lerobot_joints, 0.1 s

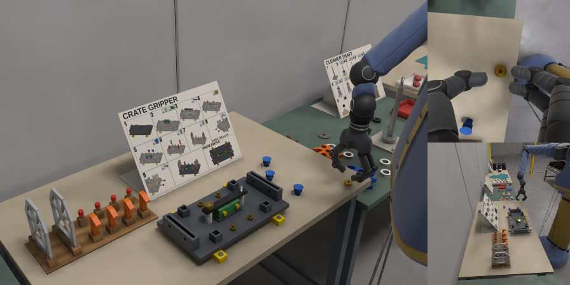R joints 78 101 -129 131 -46 -29 -43, 244 -561 42, 1 0 -100, -87 49 -1, 36, tips 0 -30 159, 15 28 160, -15 28 160. Torso joints 918. Base. Camera 273 826 919, 27 -82 -50, -95 -32 1
{"j1.pos": 78.5, "j2.pos": 100.7, "j3.pos": -128.6, "j4.pos": 131.0, "j5.pos": -46.5, "j6.pos": -29.0, "j7.pos": -42.8, "grip.pos": 23, "thumb_x.pos": 0.0, "thumb_y.pos": -29.8, "thumb_z.pos": 158.5, "index_x.pos": 15.2, "index_y.pos": 28.4, "index_z.pos": 160.3, "middle_x.pos": -15.2, "middle_y.pos": 28.2, "middle_z.pos": 159.9, "t1.pos": 918.2, "forward.pos": 0.0, "left.pos": 0.0, "turn_left.pos": 0.0}

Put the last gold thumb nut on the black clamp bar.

{"j1.pos": 78.2, "j2.pos": 100.2, "j3.pos": -129.1, "j4.pos": 130.6, "j5.pos": -45.6, "j6.pos": -29.1, "j7.pos": -43.0, "grip.pos": 23, "thumb_x.pos": 0.0, "thumb_y.pos": -29.8, "thumb_z.pos": 158.5, "index_x.pos": 15.2, "index_y.pos": 28.5, "index_z.pos": 160.2, "middle_x.pos": -15.2, "middle_y.pos": 28.3, "middle_z.pos": 159.8, "t1.pos": 918.1, "forward.pos": 0.0, "left.pos": 0.0, "turn_left.pos": 0.0}
